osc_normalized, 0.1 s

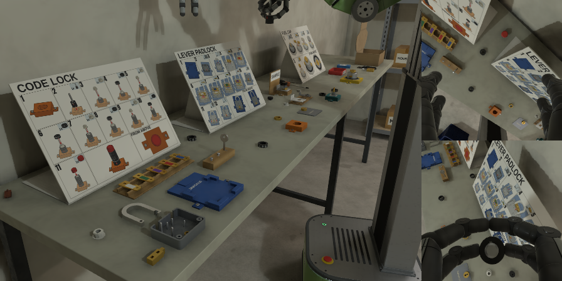R 468 -67 371, 43 47 -77, 74 -67 0, 0, tips 18 -9 130, 18 4 130, -18 22 130, -18 -22 130. L 671 279 403, 0 0 -100, 31 -95 0, 126, tips 18 74 147, 18 -74 147, -18 -74 147, -18 74 147. Base. Camera 338 1395 455, 21 -90 -38, -97 -23 0

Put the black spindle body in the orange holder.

[-0.043, 0.059, -0.072, 0.000, -0.001, 0.107, 1.00, 0.000, 0.000, 0.000, 0.000, 0.000, 0.000, 0.000, 0.000, 0.000, 0.000, 0.000, 0.000, 0.000, 0.000, 0.000, 0.000, 0.000, 0.000, -1.00, 0.000, 0.000, 0.000, 0.000, 0.000, 0.000, 0.000, 0.000, 0.000, 0.000, 0.000, 0.000, 0.000, 0.000, 0.000]
